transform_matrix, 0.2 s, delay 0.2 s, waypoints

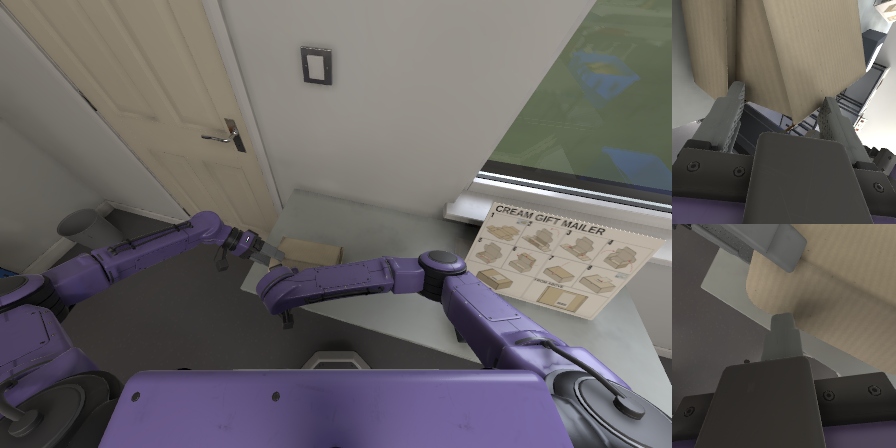R 365 154 146, 46 21 -86, 42 -91 0, 0. L 438 196 123, -16 -76 -63, -13 -62 78, 74. Base. Head 0 55. Camera 122 -1 770, 57 0 -82, 0 -100 0
right matrix: 0.785 0.420 0.456 0.365 0.362 -0.908 0.211 0.154 0.503 -0.001 -0.864 0.146; gripper: 0.000
left matrix: 0.979 -0.126 -0.158 0.438 -0.202 -0.617 -0.761 0.196 -0.002 0.777 -0.630 0.123; gripper: 0.074
base: 0.000 0.000 0.000
head: -0.001 0.962

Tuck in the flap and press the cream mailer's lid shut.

right matrix: 0.789 0.418 0.450 0.365 0.359 -0.908 0.214 0.154 0.498 -0.007 -0.867 0.146
left matrix: 0.980 -0.113 -0.166 0.437 -0.201 -0.548 -0.812 0.195 0.001 0.829 -0.560 0.113; gripper: 0.071
